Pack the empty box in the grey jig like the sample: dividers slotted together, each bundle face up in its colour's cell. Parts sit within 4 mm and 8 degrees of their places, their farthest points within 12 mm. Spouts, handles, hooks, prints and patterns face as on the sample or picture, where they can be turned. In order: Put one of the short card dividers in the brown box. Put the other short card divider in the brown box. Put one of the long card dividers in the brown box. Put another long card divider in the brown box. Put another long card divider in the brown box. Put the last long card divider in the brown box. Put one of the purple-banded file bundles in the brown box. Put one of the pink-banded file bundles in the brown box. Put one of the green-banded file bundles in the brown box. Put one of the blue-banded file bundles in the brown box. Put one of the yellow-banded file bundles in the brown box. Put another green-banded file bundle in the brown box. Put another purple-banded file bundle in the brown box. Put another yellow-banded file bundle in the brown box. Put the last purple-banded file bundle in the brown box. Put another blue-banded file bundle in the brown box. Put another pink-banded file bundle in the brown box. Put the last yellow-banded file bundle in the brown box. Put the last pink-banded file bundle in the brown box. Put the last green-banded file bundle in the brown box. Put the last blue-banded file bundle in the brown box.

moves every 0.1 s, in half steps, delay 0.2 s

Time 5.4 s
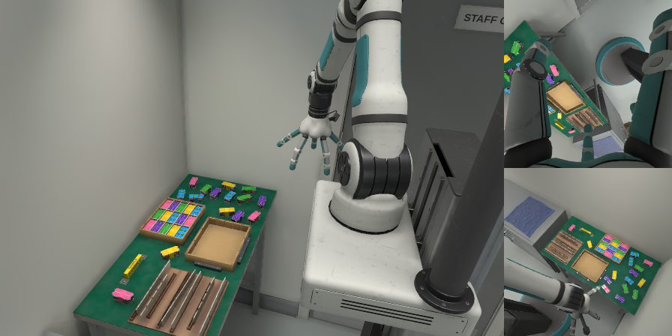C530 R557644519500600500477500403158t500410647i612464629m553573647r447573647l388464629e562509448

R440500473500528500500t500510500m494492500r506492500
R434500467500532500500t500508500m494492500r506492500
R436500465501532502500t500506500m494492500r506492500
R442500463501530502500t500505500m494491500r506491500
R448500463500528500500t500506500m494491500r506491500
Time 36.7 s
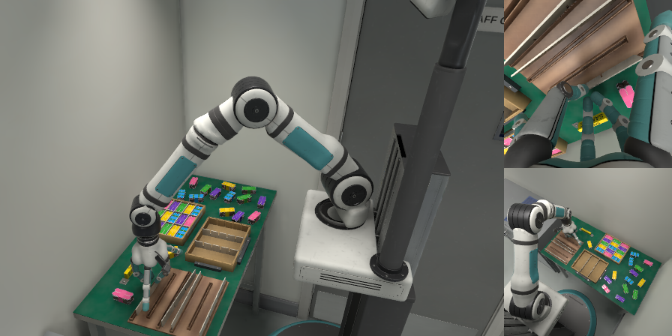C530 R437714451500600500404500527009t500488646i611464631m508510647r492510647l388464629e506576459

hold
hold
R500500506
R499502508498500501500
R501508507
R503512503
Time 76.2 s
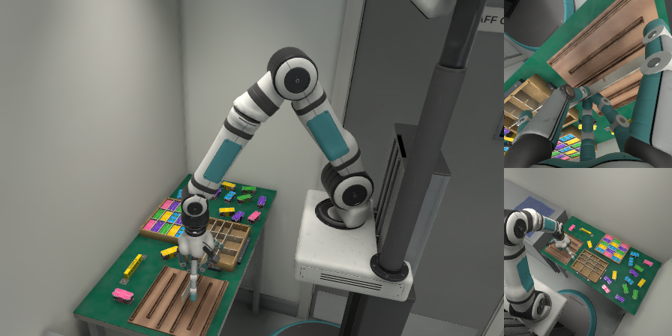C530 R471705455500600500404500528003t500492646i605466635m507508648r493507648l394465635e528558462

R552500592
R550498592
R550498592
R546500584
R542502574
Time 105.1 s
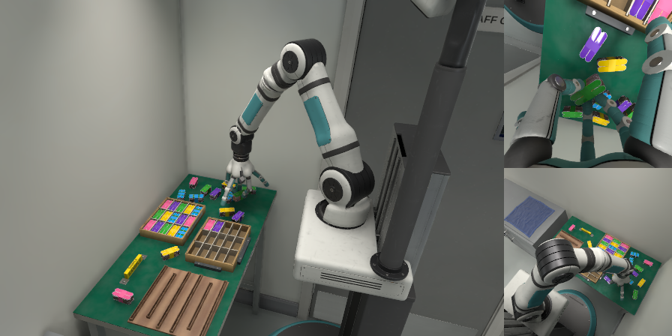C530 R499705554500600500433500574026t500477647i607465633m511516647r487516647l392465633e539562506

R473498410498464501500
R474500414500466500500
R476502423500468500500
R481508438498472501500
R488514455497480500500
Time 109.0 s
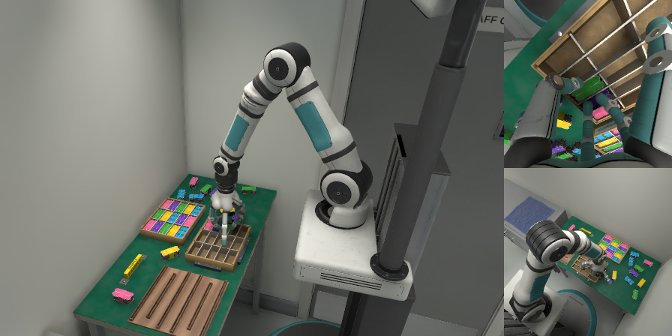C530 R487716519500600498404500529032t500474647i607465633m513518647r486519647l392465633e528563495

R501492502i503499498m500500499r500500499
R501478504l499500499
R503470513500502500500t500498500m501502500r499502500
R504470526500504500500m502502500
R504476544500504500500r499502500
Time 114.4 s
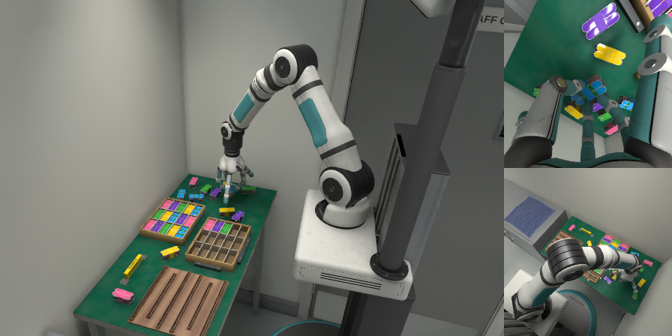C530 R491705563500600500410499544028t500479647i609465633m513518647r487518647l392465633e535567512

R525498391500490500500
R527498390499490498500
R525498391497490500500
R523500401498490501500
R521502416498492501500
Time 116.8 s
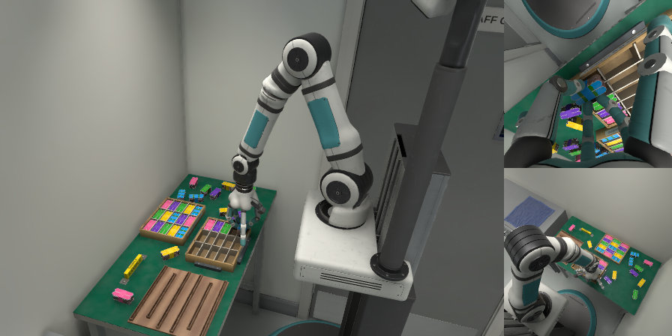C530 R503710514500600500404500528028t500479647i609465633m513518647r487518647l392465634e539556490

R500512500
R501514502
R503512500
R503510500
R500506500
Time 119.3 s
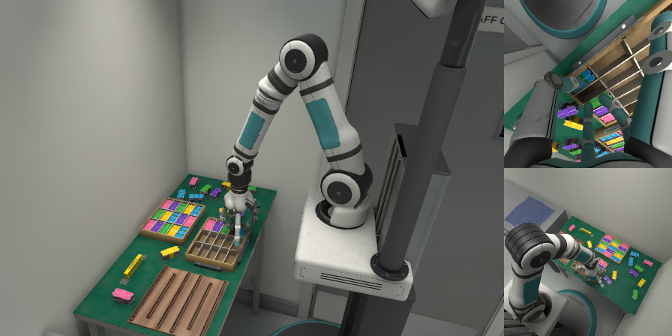C530 R499710513501600501406501533039t500472647i611464631m516522647r484522646l389464631e537556489

R411498463503528500500
R405500460503530500500
R404500461503532500500
R405498463502532499500
R407498462500532500500
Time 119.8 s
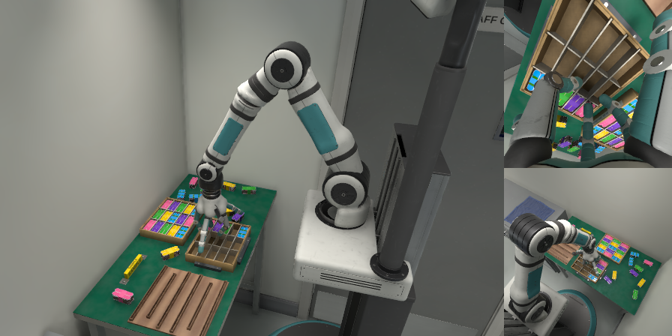C530 R475709503503600504418500557039t500472647i612464629m516523647r484522646l387463629e527560484

R411498463500530500500
R417500468502526499500
R433502474503522500500
R448508479501518502500
R461516486498514501500
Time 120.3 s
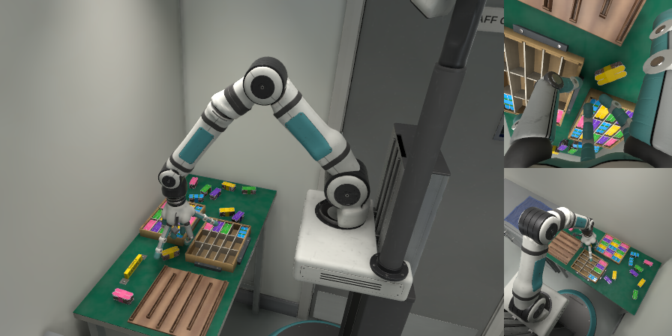C530 R450709493506600505436500577039t500472647i612464629m516523647r484522646l387463629e514569478

R474526491500512500500
R486528496500510500500
R496522498500508500500
R501512502
hold
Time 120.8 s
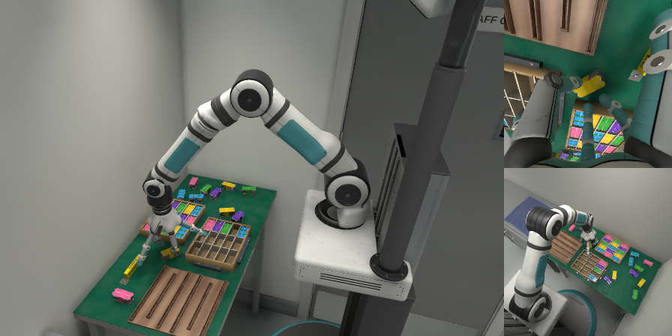C530 R442715489507600504447500585039t500472647i612464629m516523647r484522646l387463629e506577477

hold
hold
R503506503
R504512505500502503500t500502500m499498500r500499500
R504514505t500502499i499500501m499498499l501501501
R503512503t500502499i498501502m499498499l503501503
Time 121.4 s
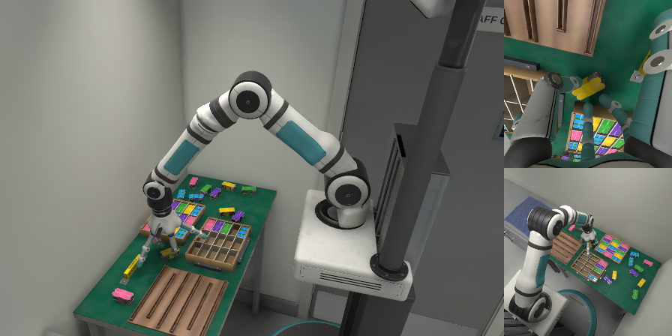C530 R442717489507600504447500585039t500472647i612464629m516523647r484522646l387463629e505578477

Rt500501500i501500500l499500500
R503500500r501499500
R503498500
Rt500504500m498497500r503496500
Rt500505500
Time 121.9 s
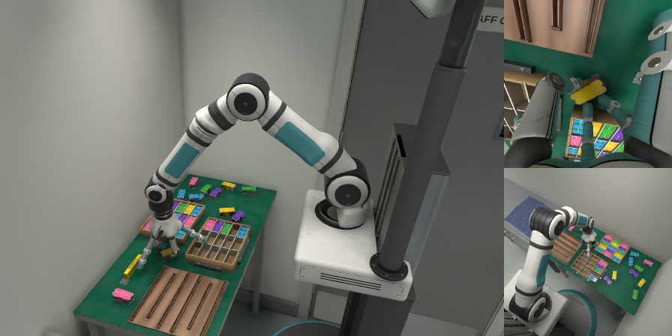C530 R442720490506600504448500586036t500475646i613464629m515521646r484521646l388464630e504579477

Rt500505500r503496500
Rt500505500m498497500r503496500
Rt500500499r500500499
Rt500502499i499500501m499499500r501498499l499500499
Ri498501502m500500499l501500500
R501496502t500503499l501500501
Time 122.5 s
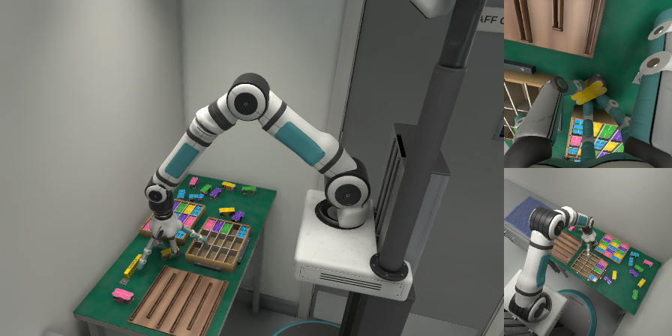C530 R442720490506600504448500586028t500479647i613464629m513518647r487518647l388464630e504579477

R501482502i498500502
R501466502
R504454502
R508450503500498500500
R515454505500490500500
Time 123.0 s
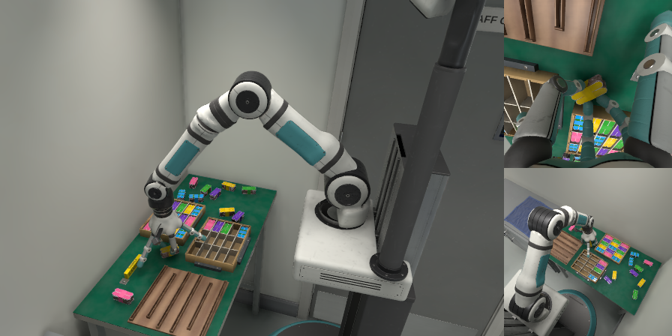C530 R442716490506600504448500586028t500479647i611464631m513519646r487518647l390464632e505577477

R522462510500484500500
R534474515500478500500
R544484520500474500500
R555492524500470497500
R562496526500466497500
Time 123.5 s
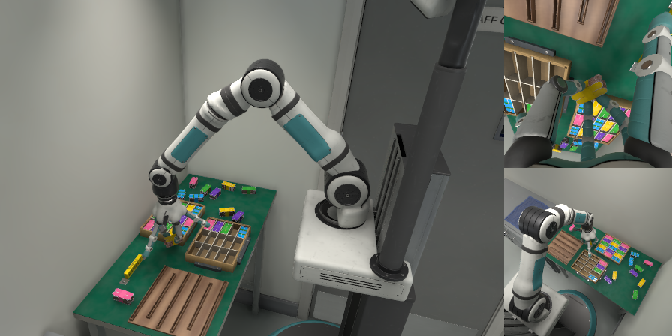C530 R446706491505600505441499581028t500479647i610464632m513519646r487518647l390464631e513569477

R564498529500464500500
R564498529500464500500
R564500529500464500500
R562502526500466500500
R554508523500470500500
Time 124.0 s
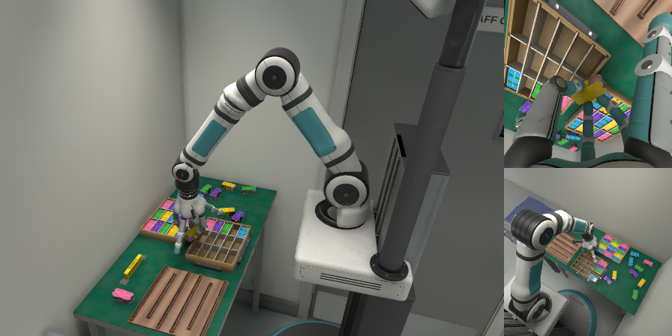C530 R463705499504600506417500556028t500479647i610464632m513519646r487518647l390464631e522563480

R543516519502474499500
R526520512502480499500
R514520504500486500500
R504512502
R503502500500498500500
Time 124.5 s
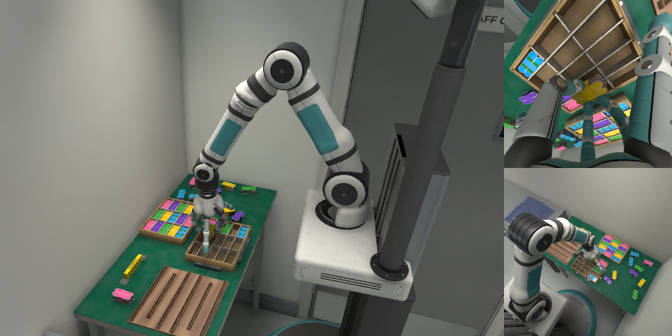C530 R475709505502600508405500532028t500479647i610464632m513519646r487518647l390464631e526560483

hold
R503498500
hold
R504504502
R504506502500498500500
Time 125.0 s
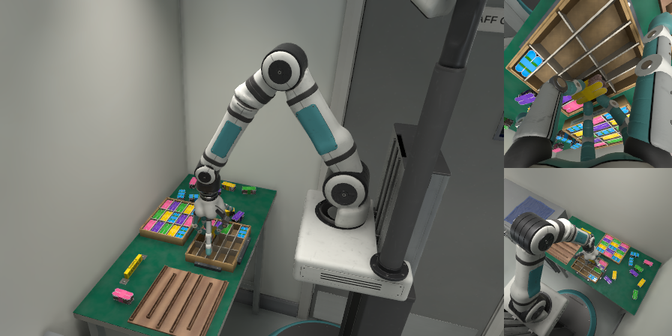C530 R475710505502600508404500529028t500479647i610464632m513519646r487518647l390464631e525561483

R504508502
R503510500
R501512502
R501514502
R501514502
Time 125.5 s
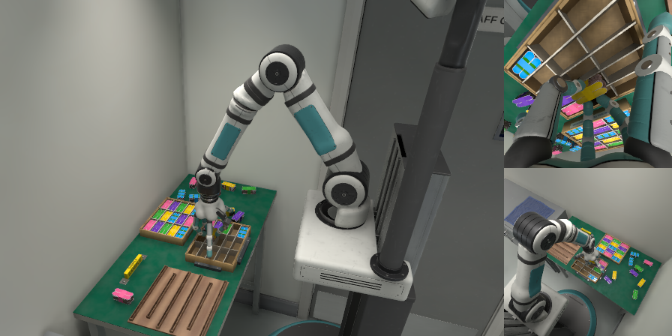C530 R476713505502600508404500528028t500479647i610464632m513519646r487518647l390464631e524562484

R500510500
R500504500
R503502500
hold
hold
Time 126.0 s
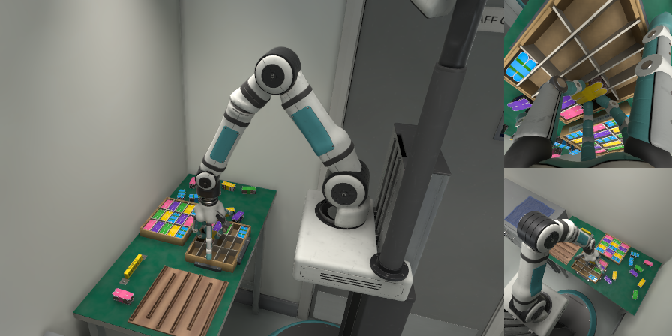C530 R475715505502600508404500528028t500479647i610464632m513518645r487518647l390464631e521564484

Rt500501499r500499499
Rt500501500r500499500
Rt500499500r500501500
Rm501501500r499501500
Rt500499500m501502500r499501500
Rt500499500m502502500r499502500
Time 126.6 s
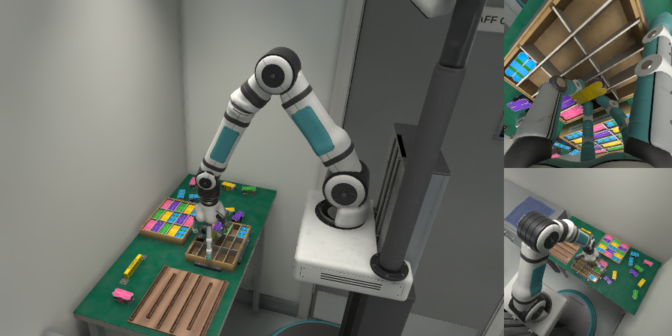C530 R475716505502600508404500528028t500478647i610464632m513518645r487518647l390464631e521564484

Rt500498500m502503501r499502500
Rm503503501
R501492502m503503501
R501480504m503504502
R500470513t500496500i501500499m503504501r498502500l499500499
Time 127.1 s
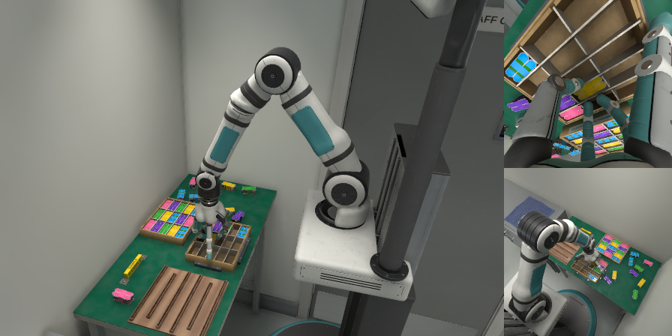C530 R476716505502600508404500528033t500476647i610464632m513519645r486520647l390464631e521564484

R498470525500502500500t500497500i502500498m501502501
R497478542498504501500l498499498
R494488561t500500499i504499496m499499500l497499497
R491494579498504501500i504499496
R487496598498506501500
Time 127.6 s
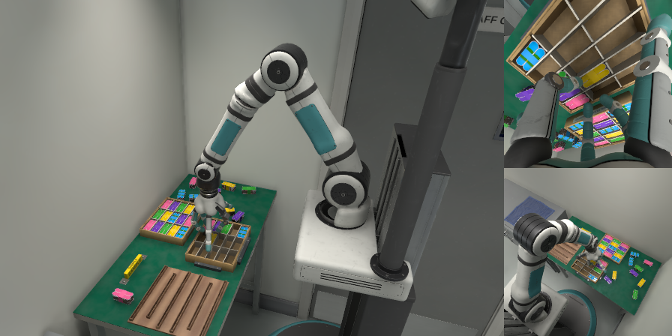C530 R475710510502600507404500529040t500472647i609465633m517524646r484522647l390464632e525562486

R487498608497506500500i502499498
R487498611497506500500l497499497
R487498611498506501500
R487498611500506503500i504499496
R486500610498506501500
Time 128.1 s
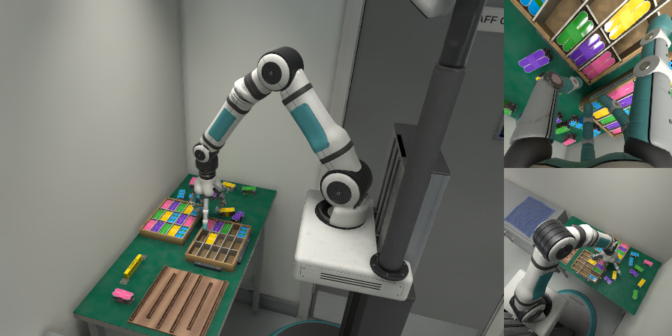C530 R471709536502600504406500534039t500473646i609465633m516523646r484522647l389464631e524567499

R486500610498506501500
R486498607498506501500i502499498
R487498598498504501500
R489500586500504503500
R493504569500504503500i504499496
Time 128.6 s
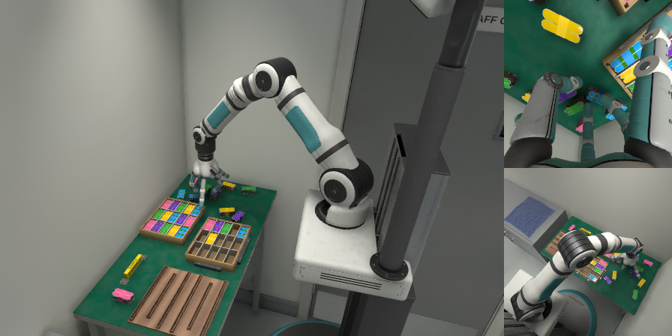C530 R466709566501600502408500539039t500473646i609465633m516523646r484522647l388464630e522578514

R493512551
R495522534500502500500
R497526521
R501526510501502502500
R501520502501502502500
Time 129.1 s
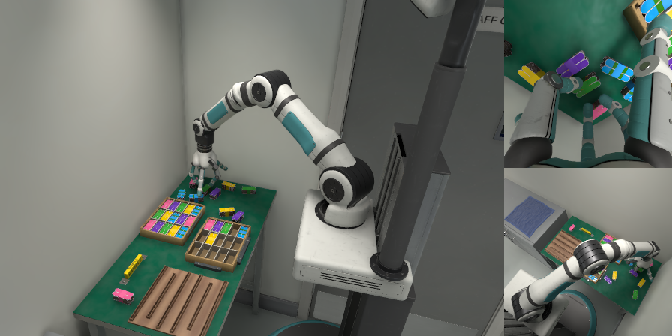C530 R463712584500600500409500541039t500473646i609465633m516522646r484522647l388464630e520590523

hold
hold
hold
R502498499
hold
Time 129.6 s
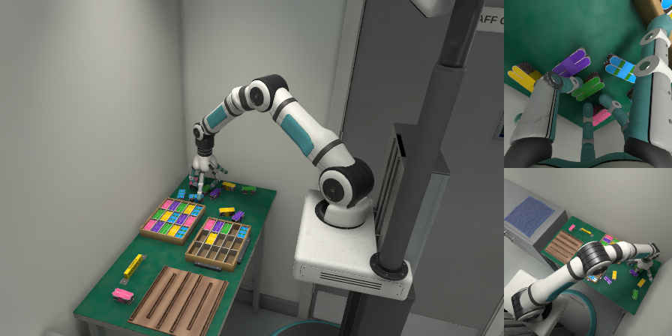C530 R463717585500600500409500542039t500473646i609465633m516522646r484522647l388464630e519593525

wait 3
R502504499500498500500
R502510499500496500500t500501500m500499500r501498499l499500499
R502512499i503499497
R502512499i502499498l501500500
Rt500499500i504499496m500501500r500501500l498499498
Rt500501500i503499497m499500500r501500500l499499499
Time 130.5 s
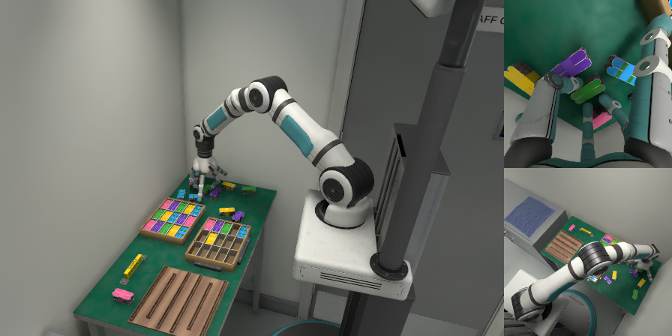C530 R463719585500600500409500541037t500473646i609465633m516522646r485521646l389464631e519594525

Ri504499496r500500501l497499497
R502498499t500504500m498497500r502497500
Rt500504500m498496500r502496500l498500498
Rt500504500m498496500r503496500
Rt500504500m497496500r503496500
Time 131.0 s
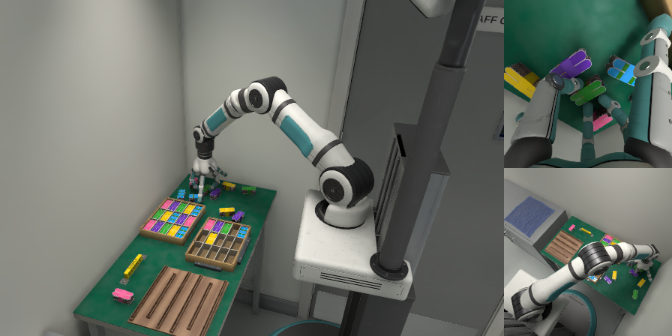C530 R463720585500600500409500541034t500476646i609465633m515521646r486520647l390464632e518595525

Rt500504500m497497500r503496500
Rt500499500m499498500r500500499
Rt500502499i503499497m500499499r501498499l498499498
R502496499i502499498l499500499
R502482499i501499499
R502466499l500500499
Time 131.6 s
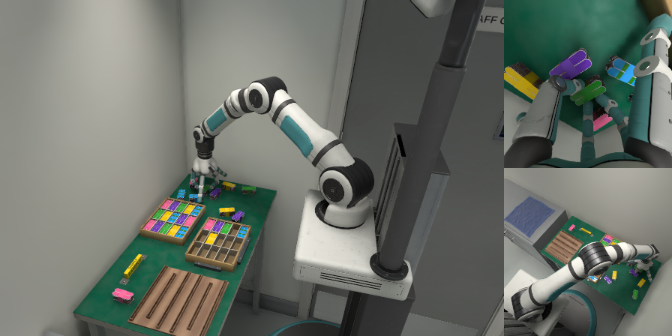C530 R463720585500600500409500541028t500478647i609465633m513518647r487518647l390464632e518595525

R502452496
R503448492i501500499l499499499
R503452485500498500500
R502462475
R502474462500498500500
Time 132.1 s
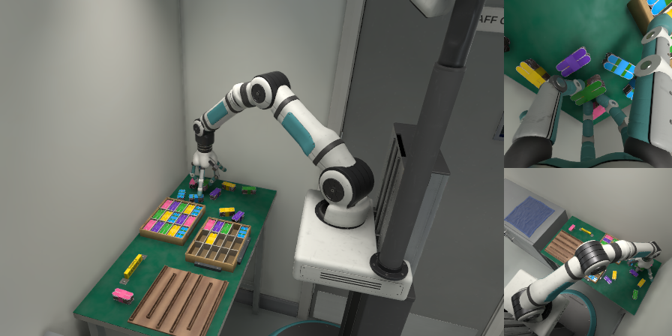C530 R463711585500600500409499541028t500478647i609464633m513518646r488517647l393466635e520589523

R502484451
R504492431499496498500
R505496414
R506498403500496500500
R507498397500496500500
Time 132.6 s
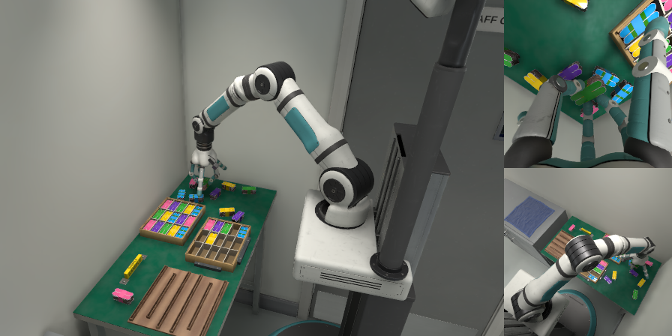C530 R464705573500600500408500539028t500478647i607465634m513518646r488517647l392465633e522580516

R507498394498494501500
R505498393498494501500
R505498393500496500500
R507498394500496500500
R508498396497494500500
